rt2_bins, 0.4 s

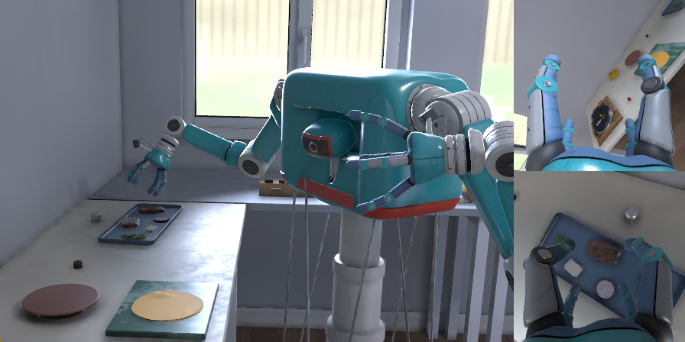R 315 -708 126, 56 6 -83, -64 -60 -48, 90, tips 0 -52 123, 52 0 123, 0 52 123, -52 0 123. L 302 359 397, 70 -70 -15, -71 -69 -11, 126, tips 0 73 123, 73 0 123, 0 -73 123, -73 0 123. Base. Camera 875 1075 569, -47 -86 -21, -88 47 2

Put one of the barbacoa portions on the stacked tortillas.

0 105 65 102 109 131 112 73 128 128 128 128 128 128 128 128 128 128 128 128 128 128 128 128 128 128 0 128 128 128 128 128 128 128 128 128 128 128 128 128 128 128
